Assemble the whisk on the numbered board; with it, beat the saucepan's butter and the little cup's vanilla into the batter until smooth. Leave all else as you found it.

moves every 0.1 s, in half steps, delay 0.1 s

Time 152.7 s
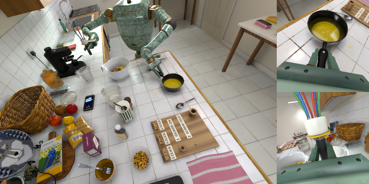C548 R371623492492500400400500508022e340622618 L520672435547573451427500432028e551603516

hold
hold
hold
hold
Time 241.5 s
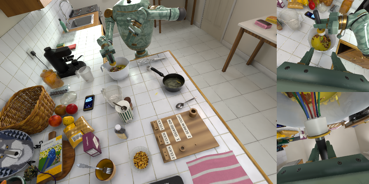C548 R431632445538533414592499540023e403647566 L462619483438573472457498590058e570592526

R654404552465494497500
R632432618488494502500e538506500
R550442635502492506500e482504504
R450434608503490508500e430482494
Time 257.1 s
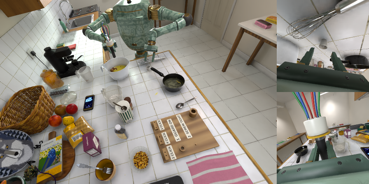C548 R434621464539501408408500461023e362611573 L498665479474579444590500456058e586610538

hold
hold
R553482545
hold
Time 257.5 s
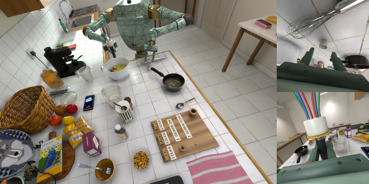C548 R434621464539501408408501461023e362612573 L498665479474579444590499456058e586610538

R553482544
hold
R551484544494490500500
hold
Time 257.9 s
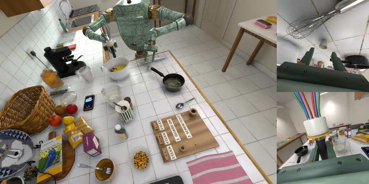C548 R434621463539500408408500461023e363612573 L498665479474579444590499456058e586610538

L484504528
L480512523e451508453
L477524518503508503500
L472536510
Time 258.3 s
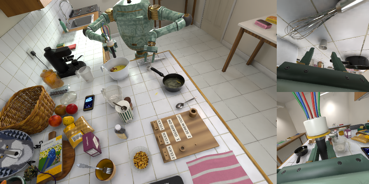C548 R434621463539500408408500461023e363612573 L498667477473579445590500456058e585610536

R551482544 L470546506
L470546504
L470536510
L470524518
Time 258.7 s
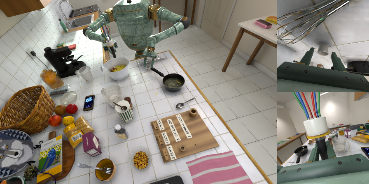C548 R434621463539500408408500461023e363612573 L495676471473579445590500457058e581614533

L475512527
L477504533
hold
hold
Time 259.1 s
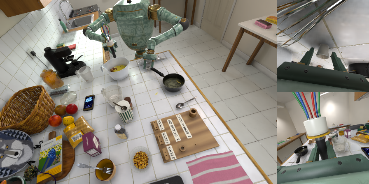C548 R434621463539500408408500461023e363612573 L494678469474579444590500457058e579615532

L479498539503510503474
hold
hold
hold
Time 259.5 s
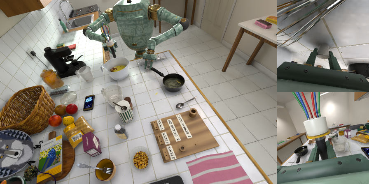C548 R434621463539500408408500461023e363612573 L494678469473579445590501457036e580615532

hold
L478498541503510501495
hold
hold
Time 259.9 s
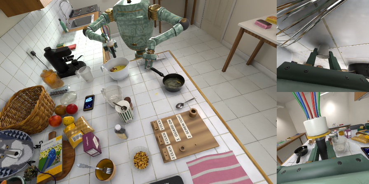C548 R434621463539500408408500461023e363612573 L494678469473579445590501457036e580615532

hold
hold
hold
hold
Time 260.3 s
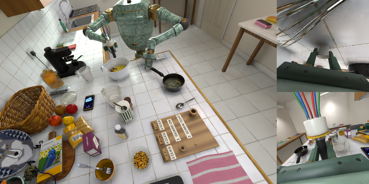C548 R434621463539500408408500461023e363612573 L494678469473579445590501457036e580615532

hold
hold
hold
L479490539
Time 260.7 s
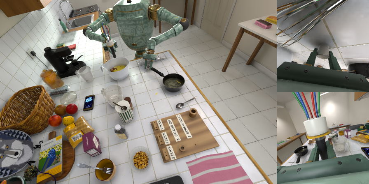C548 R434621463539500408408500461023e363612573 L494678469473579445590501457036e580615532

L477480539
L474464536501516502500
L467446534501524502500
L457430529503536501500
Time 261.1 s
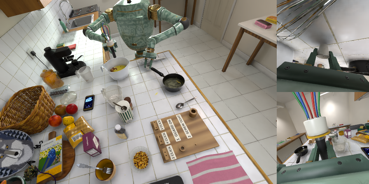C548 R434621463539500408408500461023e363612573 L494672469471579445588500453036e580612532

L447416524503548501500
L437408521502560499500
L433404520500568500500
L428402524500574500500
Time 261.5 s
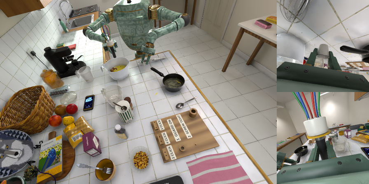C548 R434621463539500408408500461023e363612573 L487654463456579457570500429036e579605531

L426404531499576498500
L425410540497574499500
L426422550497570499500
L436444560497558497500
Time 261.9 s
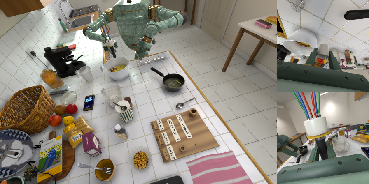C548 R434621463539500408408500461023e363612573 L478635457443579477538500408036e571599525

L444464567497548497500
L453484573
L456496578494530496500
L459502579494526496500
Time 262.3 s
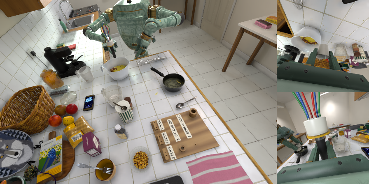C548 R434621463539500408408500461023e363612573 L476630455441579483528500404036e567598523

hold
B500501501
B500506507
B499515520
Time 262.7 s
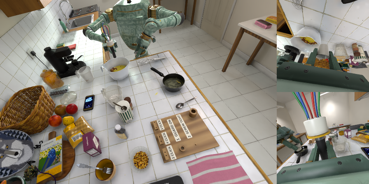C548 R435621463539500408408500461023e364612572 L478630455441579482529500404036e568598523

B498526535
B496536549
B495545560
B494551568
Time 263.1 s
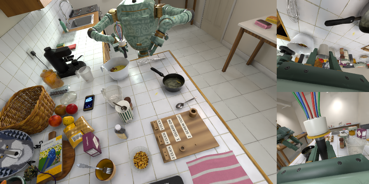C548 R471621456551500414414500449023e386612554 L514630454444579474541500409036e595598534

B494555573
L444500573 B493557576
B493556575
B494553571
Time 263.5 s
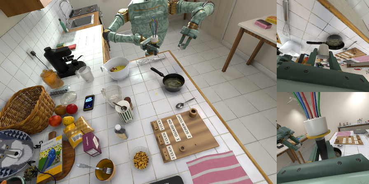C548 R532621455568500427427500432023e427612532 L574630462451579463560500420036e635598557

B495547563
B496540553
B497531541
B498520527
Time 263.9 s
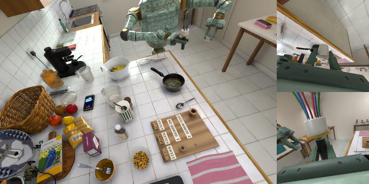C548 R576621463579500439439500421023e459612522 L617630476457578455572500431036e661598580

B499509513
B500504500
B500505491
B500509483
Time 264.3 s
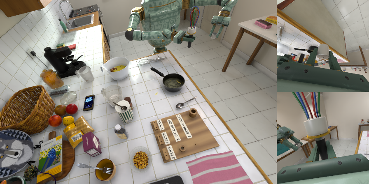C548 R580621464580500440440500420023e463612522 L620630478458579455573500431036e665598582

B501514477
B501519470
B501523463
B501527456
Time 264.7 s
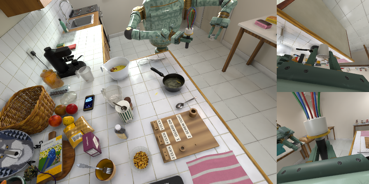C548 R574621462575500433433500425023e462612530 L615630473454579459567500426036e668598573

B501530450
B501534444
B502537439
B503540434
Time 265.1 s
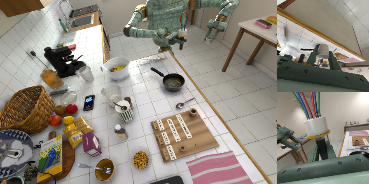C548 R561621461563500422422500437023e462612544 L603629465448579467554500416036e672598554

L443502557 B503543429
R532492533 L453504543 B502545425
R520504502503492497500 L471508514499512498500 B502547422
R480522448508504497500 L499516458504496501500 B503550418
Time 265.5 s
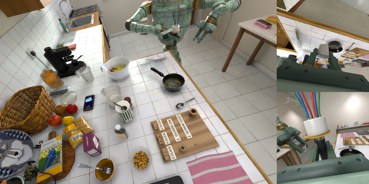C548 R551615473550496413413498450023e467613562 L582626471441579482524495403036e666599526

R449540410508512499500 L519528405507482502500 B505552416
R452532434505510503500 L528522406507478502500 B506553414
R475502487 L520494459 B505553413
L509484501496494501500 B504552412
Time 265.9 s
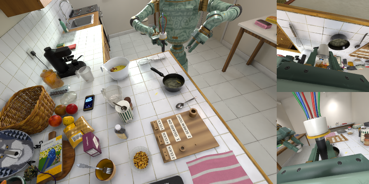C548 R525621464522500402402500478023e477615581 L564631449439579495510501400036e653600497

R500494506500502500500 Le502492499 B504552413
B504553414
L499502492 B504552415
B504551415
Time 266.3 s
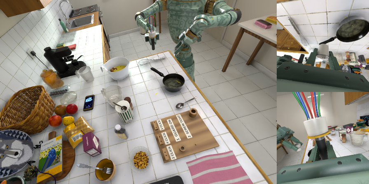C548 R506621474496501400400500504023e490615599 L541630449439579509485500401036e640599473

B504549418
B503548421
B503546424
B503544428
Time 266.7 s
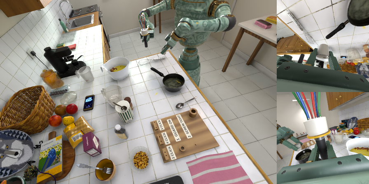C548 R494621486475500403403500525023e501614610 L522630455442579521465499406036e626599459

B503541433
B502538438
B502534443
B502531448
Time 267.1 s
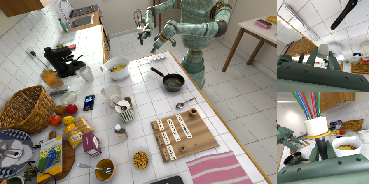C548 R484621500455500410410500545023e519614620 L505630463448579533446499416036e605599444

B501528454
B501524461
B501520468
B500515475
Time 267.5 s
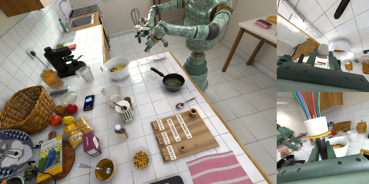C548 R479621508445500416416500555023e529614623 L496630469452579539437499423036e593599438

B500511481
B500507488
hold
B500504500
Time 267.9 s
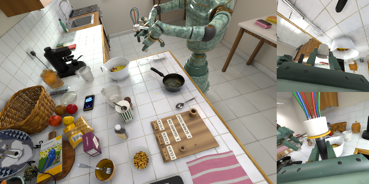C548 R478621511442500419419500558023e532614624 L493630472454579541434499425036e589599437

B501510502
B501517501
B502524501
B503530502
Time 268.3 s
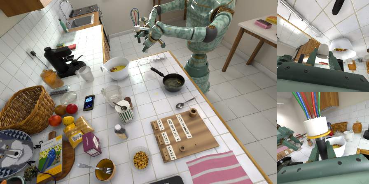C548 R479621505442500418418500558023e533614618 L495630465453579540434499425036e590599431

B503536503
B503542503
B504548503
B505552503
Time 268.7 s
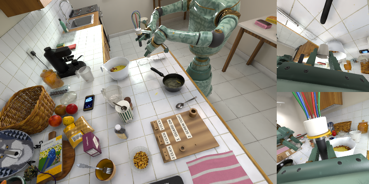C548 R482621487443500418418500557023e535614600 L498630447453579540435499424036e594599413

B505556503
B505559504
B505562504
B505564504
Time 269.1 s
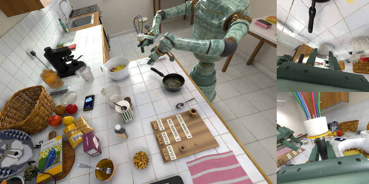C548 R487621460444500417417500556023e538614575 L503630421453579539435499424036e599599389

B505566504
B505567505
B506567504
B506566504
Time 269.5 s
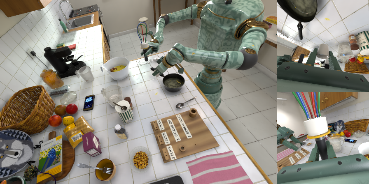C548 R493621431445500417417500555023e542614546 L509630391452579539436499423036e606599360

B505564504
B505562504
B505559504
B505555504
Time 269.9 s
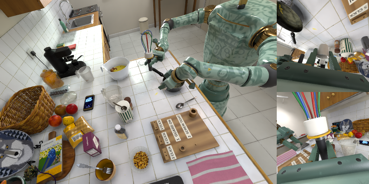C548 R498621403446500416416500554023e547614519 L515630364452579538437499422036e612599334

B504551503
R501498504 B504546503
B503541503
B503535502
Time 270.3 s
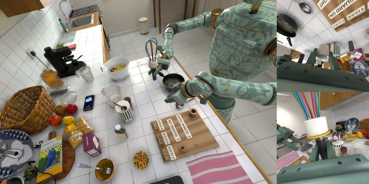C548 R503621382447500416416500553023e550614498 L520630343451579538438499422036e617599314

B502529502
B502523502
B501516501
B501509500
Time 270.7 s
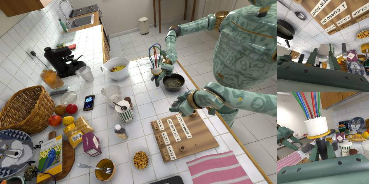C548 R505621371447500415415500553023e552614488 L523630332451579538438499421036e620599304

hold
hold
hold
hold
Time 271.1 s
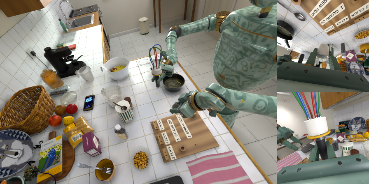C548 R505621371447500415415500553023e552614487 L523630332451579538438499421036e620599303

hold
R516504497 L500514500
R533510491502498499500 L496532501
R558520483506496498500 L492558503500502500500
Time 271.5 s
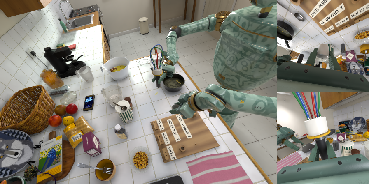C548 R508622370447501415415500553023e552615487 L522633332451579538438499421036e620601303

R578526476508494497500 L490580501
R596536472507492496500 L488600502
R604538471507492496500 L487606500500502500500
R608540470507492496500 L488604502
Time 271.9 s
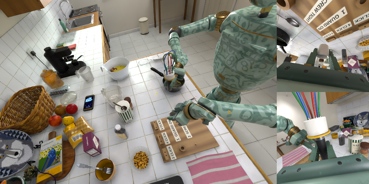C548 R526629365451507413413500549023e552616484 L519652332452579539437500422036e617611305

R607538468509492497500 L490596501e486542515
R607540468509492497500 L494580500500500500500e490534514
R606538469509492495500 L498562501e493528511
R608540470507492496500 L500542500
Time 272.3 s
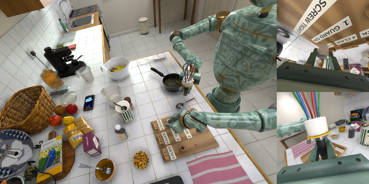C548 R548638358457514411410499544023e553621475 L518670332453579539436500423036e615619308

R606540471507492496500 L501524502
R601536473507492496500 L500508500
R590532474507492496500 L502502499
R570524481506494498500
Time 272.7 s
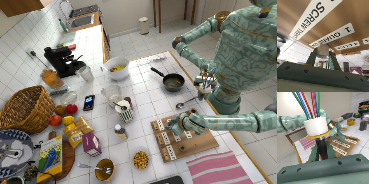C548 R569646352462519410408500539023e557627465 L517674332452579539436500423036e615621309

R545516489504496499500
R521506495
R508502499
hold
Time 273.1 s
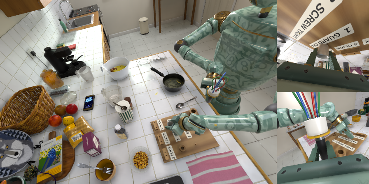C548 R575649350464521409407500537023e558629461 L517674332452579539436500423036e615621309

hold
hold
L501498502
hold
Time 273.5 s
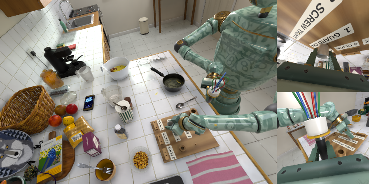C548 R575649350464521409407500537023e558630461 L517674332452579539437500423036e615621309

R499498503 L499496503
R497498503
hold
hold
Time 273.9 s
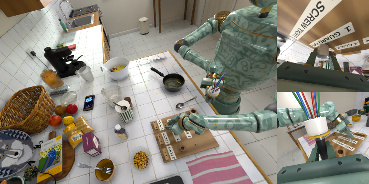C548 R574649350464521409407500537023e558629462 L517673333452579539436500423036e615621309

hold
L502500499
L500504500
L500508500
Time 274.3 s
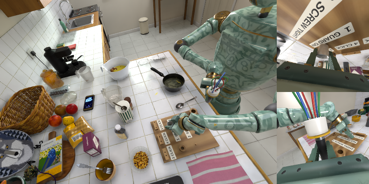C548 R574649350464521409407500537023e558629462 L517674332452579539436500423036e615621309

L501510502
L503510501
L503510501
L503510501
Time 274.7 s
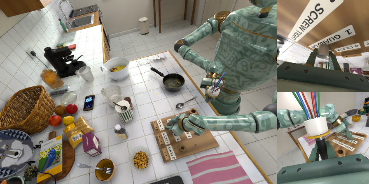C548 R574649350464521409407500537023e558629462 L517676332452579539437500423036e615622309

L501498502
hold
hold
hold
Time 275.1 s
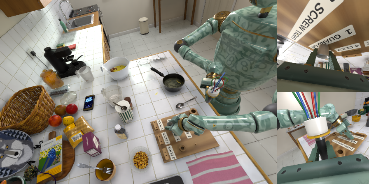C548 R574649350464521409407500537023e558629462 L517676333452579539437500423036e615622309

L502498499
hold
hold
hold
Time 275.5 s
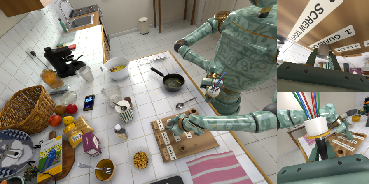C548 R574649350464521409407500537023e558629462 L517676332453579539436500423036e615622309

L503498501500500500522
hold
hold
hold
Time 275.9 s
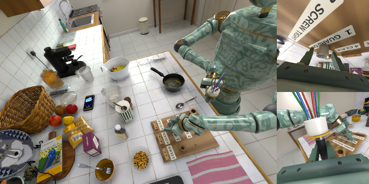C548 R574649350464521409407500537023e558629462 L517676332453579539436500423058e615622309

R496498499498500501500 L504494499
R484498497496500501500 L509484495
R468498492491500503500 L515470489
R447500488485500507500 L523454482502498499500
